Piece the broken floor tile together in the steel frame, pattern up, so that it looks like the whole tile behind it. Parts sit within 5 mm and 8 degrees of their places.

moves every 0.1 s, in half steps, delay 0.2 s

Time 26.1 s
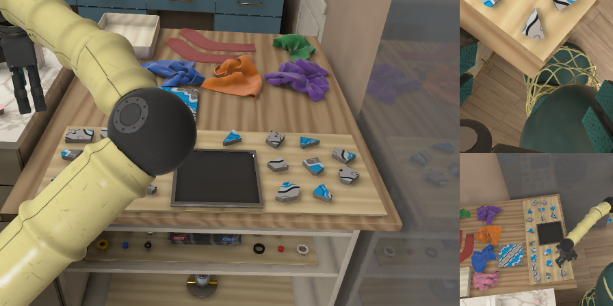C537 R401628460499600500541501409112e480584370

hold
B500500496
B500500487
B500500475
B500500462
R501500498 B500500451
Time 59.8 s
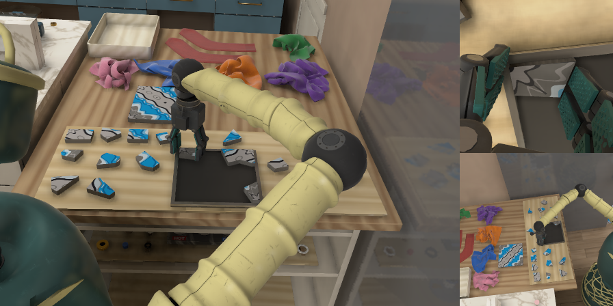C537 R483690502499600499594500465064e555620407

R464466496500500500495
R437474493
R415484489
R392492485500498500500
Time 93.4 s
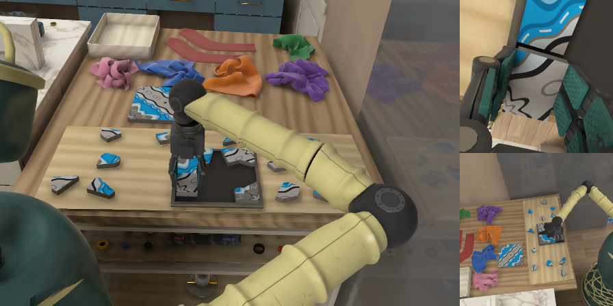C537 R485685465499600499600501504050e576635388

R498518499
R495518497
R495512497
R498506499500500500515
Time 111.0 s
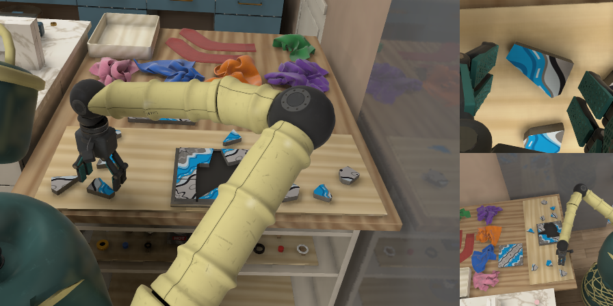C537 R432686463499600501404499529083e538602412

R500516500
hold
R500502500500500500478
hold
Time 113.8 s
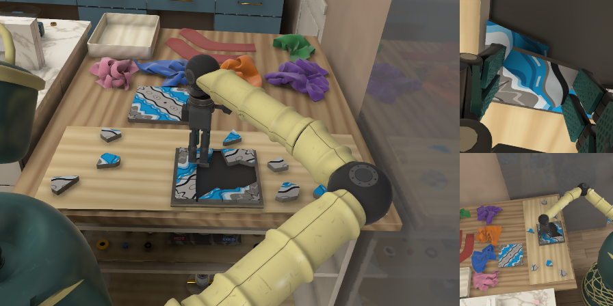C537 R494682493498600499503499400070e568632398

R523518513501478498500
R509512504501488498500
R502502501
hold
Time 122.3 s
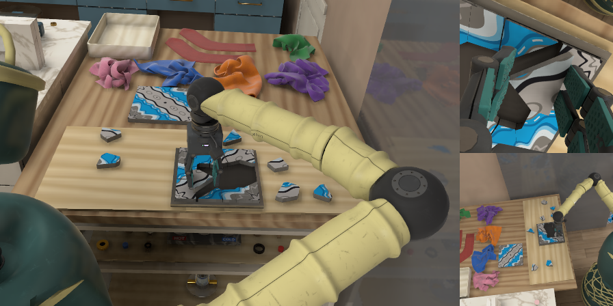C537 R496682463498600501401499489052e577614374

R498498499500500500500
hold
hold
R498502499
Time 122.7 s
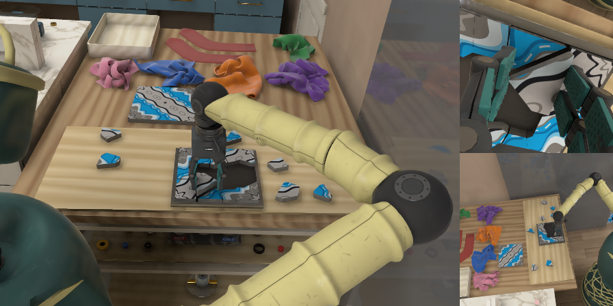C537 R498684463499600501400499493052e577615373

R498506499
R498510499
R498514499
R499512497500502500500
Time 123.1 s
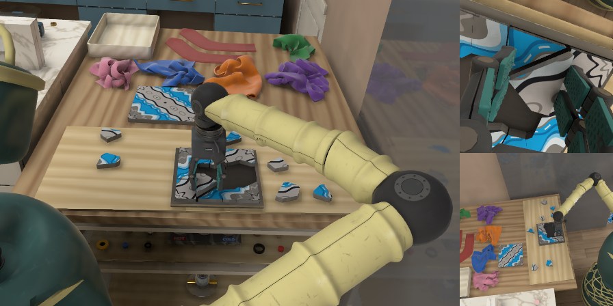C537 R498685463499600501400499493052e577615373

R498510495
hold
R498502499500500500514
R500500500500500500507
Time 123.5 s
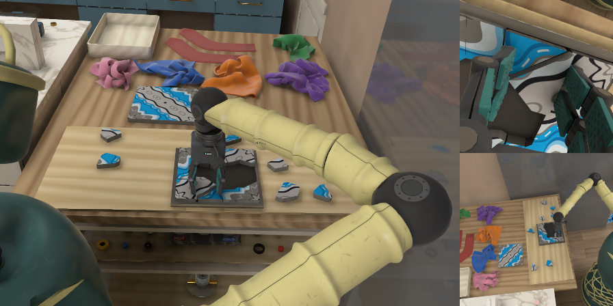C537 R498687462499600501400499494052e578616373

R500500500
hold
R500498500
R498484499
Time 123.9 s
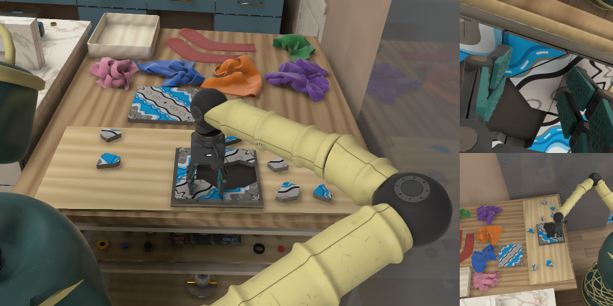C537 R498688462499600501400499494059e578616373

R500470500
R515468501500504500500
R532472502500508500500
R558482503500516500500e516504470
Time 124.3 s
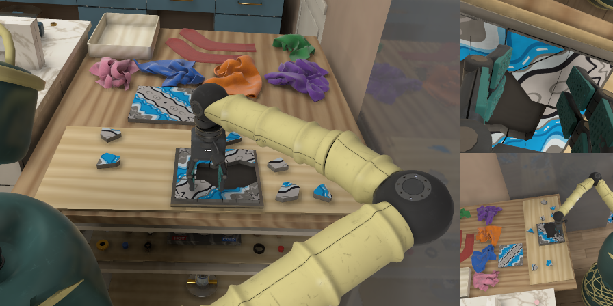C537 R498683462499600501400499495059e578614373

R581494507500524500500
R600500507500528500500
R614500507498532499500
R616498506498534499500
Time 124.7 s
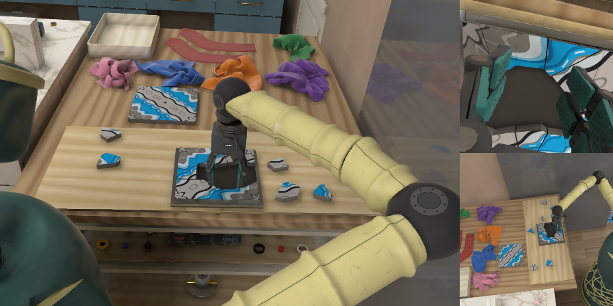C537 R513681463499600501400499509059e581615366

R616498508501534498500e519512456
R617498509501534498500e519518460
R618500507501534498500
R618500507501534498500
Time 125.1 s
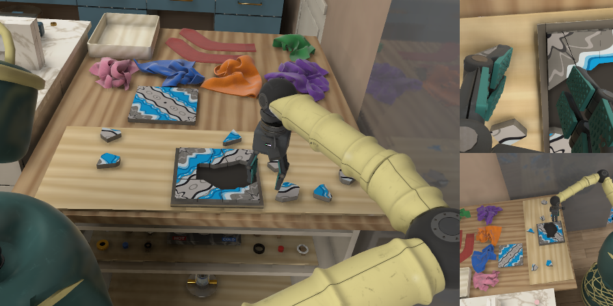C537 R539681465499600501406499534059e586617355

R614500507501532498500
R600506507501528498500
R585514507499524497500
R559520506499518497500
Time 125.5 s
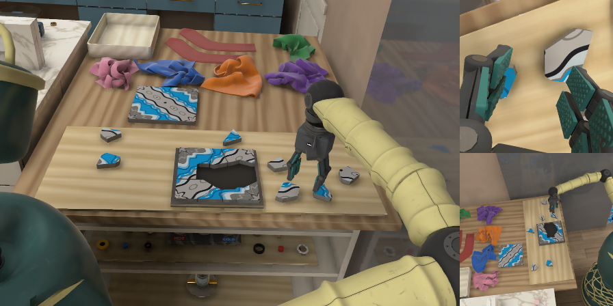C537 R565681466499600501417499556059e588620348

R536522504501510498500
R514514502501504498500
hold
hold
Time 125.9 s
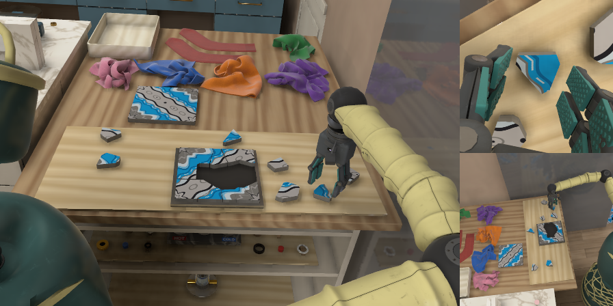C537 R577685466500600501424499565059e590622347

R497498501500500500500
R500502500
R500514500
R497526501
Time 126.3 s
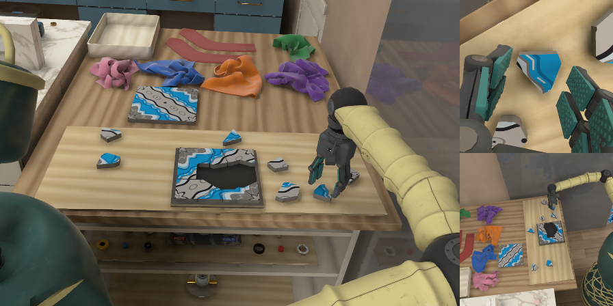C537 R577685467500600501425500566059e590622347

R499524502
R500516500
Re504510497
R497502501500500500479
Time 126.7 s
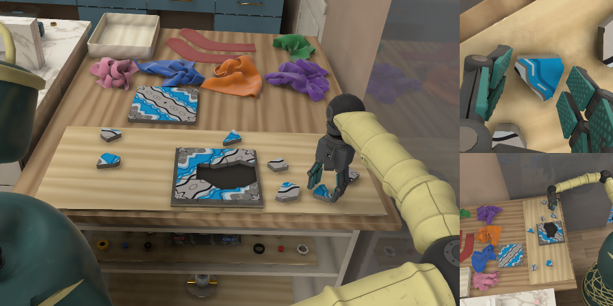C537 R577690467500600501425500566059e590624347

hold
hold
hold
R500496500
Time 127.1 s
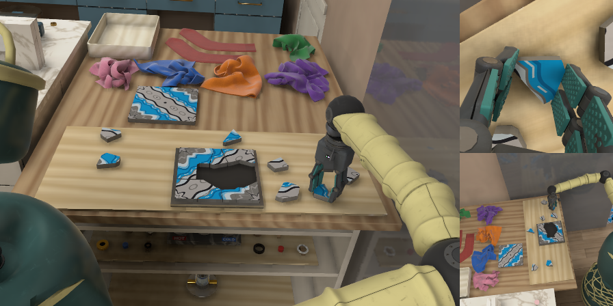C537 R576691467500600501425500566047e590625348

R500480500
R498462499500498500500
R487456499500490500500
R478462501500480500500
R463478503500462500500
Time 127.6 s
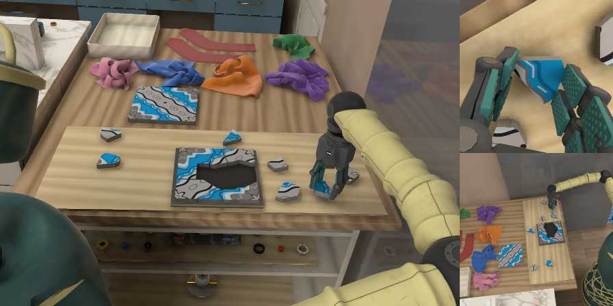C537 R576687467500600501424499565047e590623347

R450494503500446500500
R437500503500436500500
R429500504500428500500e498508519
R426500503498424499500e499512522
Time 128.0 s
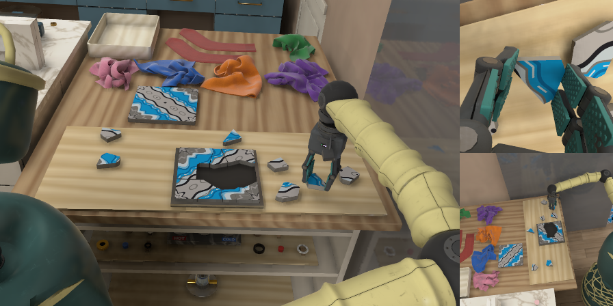C537 R569682467500600501409499542047e589621348

R426500503498422499500
R427500505499424502500
R427500505499424502500
R426500503499424502500
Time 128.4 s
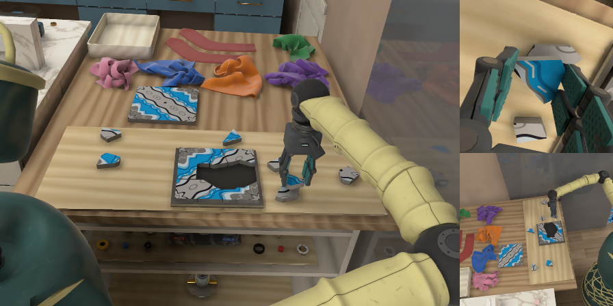C537 R553682468500600501401500485047e588623353

R426498503500424500500e493510530
R426498503500424500500e493516534
R428500504499422502500e489510537
R428502504499422502500e489510537
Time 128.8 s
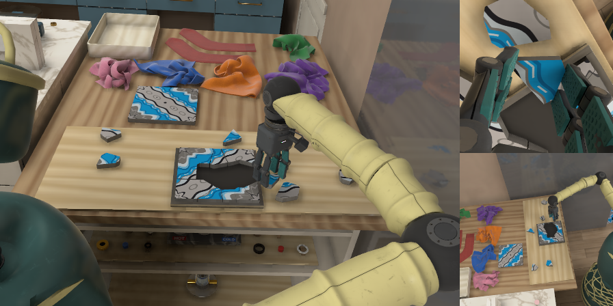C537 R536681469500600501426500432047e586624360

R428500504499426502500
R435500503500434500500
R446502503500444500500
R463508503499462502500
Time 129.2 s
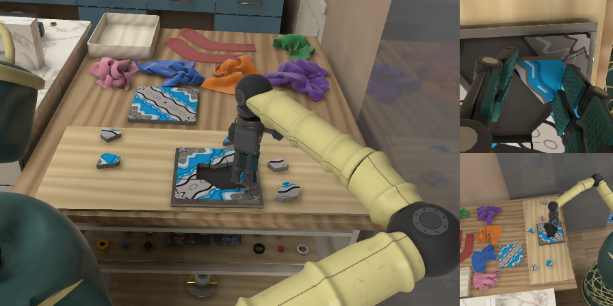C537 R520681470499600500477500403047e584626368

R477516502499476502500
R488512501
hold
R501500498500500500500
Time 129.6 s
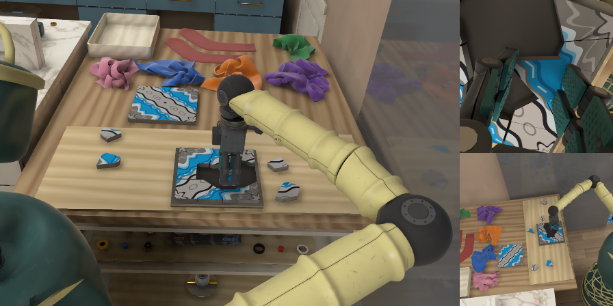C537 R511684470499600499509500400047e582628373

hold
R500500500
R497502501
R497504501
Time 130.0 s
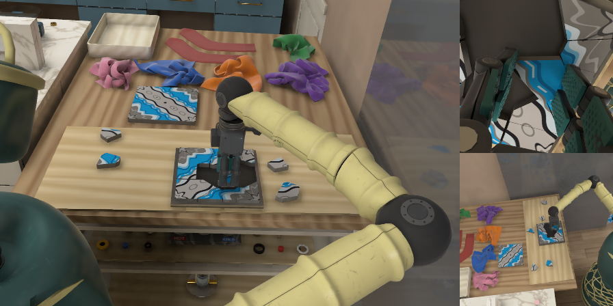C537 R511684470498600500510500400047e582628373

R500510500
R501514498
R499514497
R498508495
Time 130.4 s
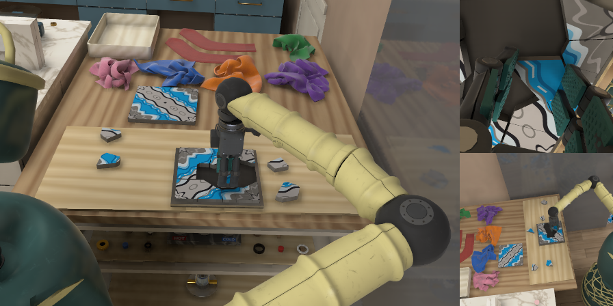C537 R511685470498600499510500400047e582628374

R497504496
R498502499500500500515
R500502500500500500507
hold
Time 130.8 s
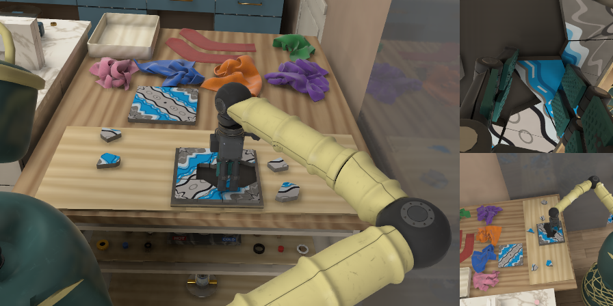C537 R511688469499600500510500400047e583629373

hold
hold
hold
R500496500
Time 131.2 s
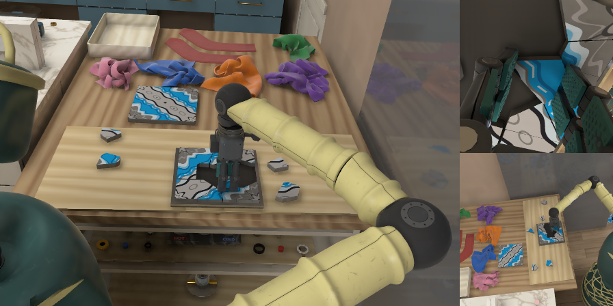C537 R511688469498600500510500400051e583630373

R500484500
R499470502500498500500e497492501
R499466515500490500500e492494512
R504472535500480500500
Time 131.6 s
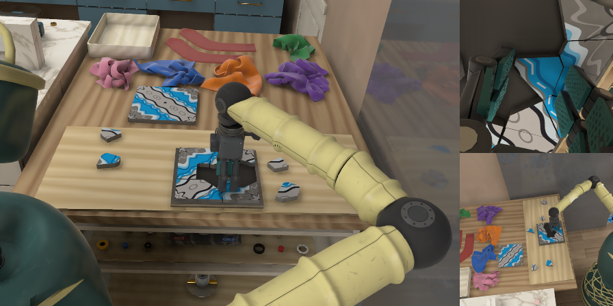C537 R511687469498600500510500400054e583629373

R506484562500468500500
R507494585500454500500
R511500604499442497500
R513500619501436498500
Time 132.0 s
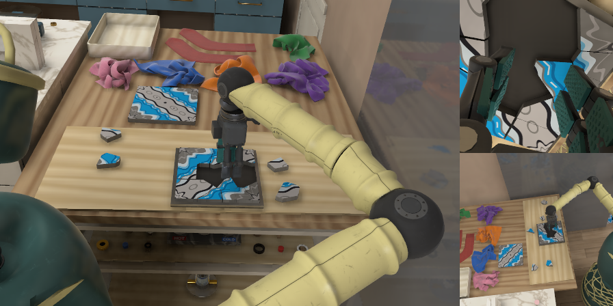C537 R512680477498600500525500403054e580628378

R512500625503432499500
R511502622503432499500e440522587
R511508609503440499500e442522577
R509516590503450499500e449520562
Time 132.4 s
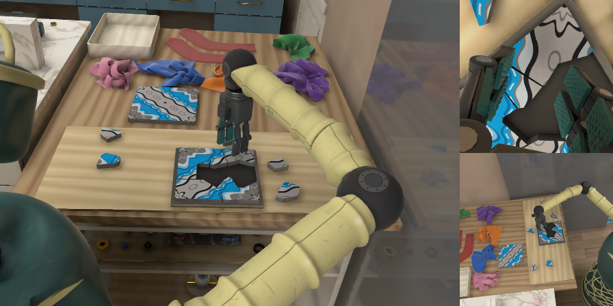C537 R515680502499600498566500425054e569631396

R506522562503466499500e464520543
R504522539504480497500
R502514519504490497500
hold
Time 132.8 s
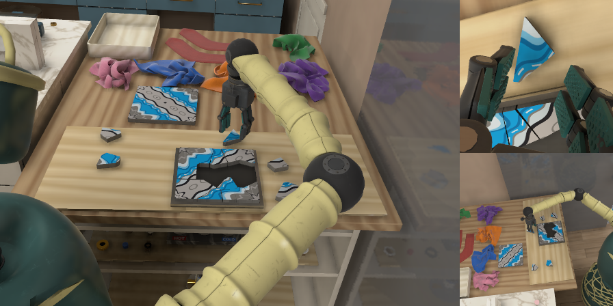C537 R517684522499600498589500455054e558636411

hold
R503498499500500500500
hold
R500500500
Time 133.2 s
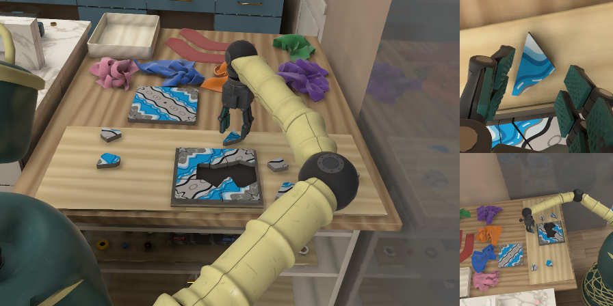C537 R517685524500600499591500459054e557637412

R498502499
R498514499
R499526502
R501528503
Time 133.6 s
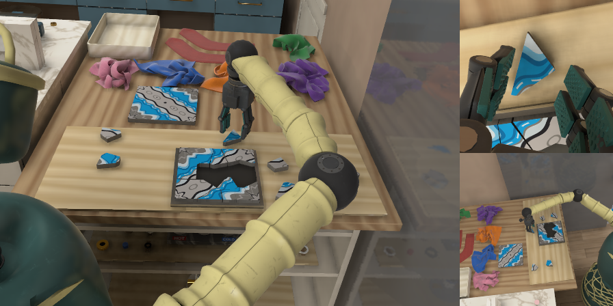C537 R517685524500600499591500459054e557637412

R500518500
R498508499
R500502500500500500477
hold
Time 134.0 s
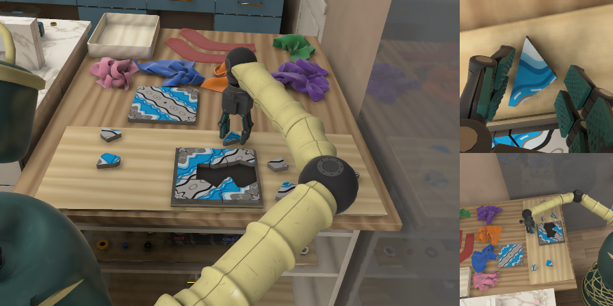C537 R517691524500600499591500459054e557640412

hold
hold
R498496499
R498480499
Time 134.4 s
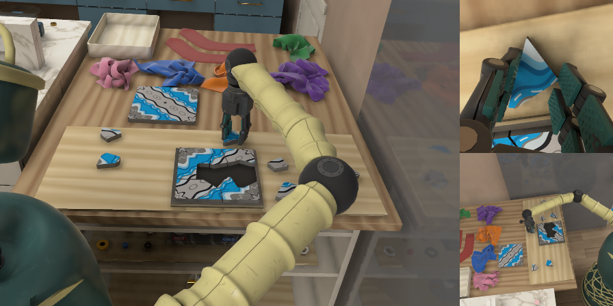C537 R517691524500600499591500459040e557640412

R500462500
R501456494500510500500
R501462487500522500500
R504480478500538500500
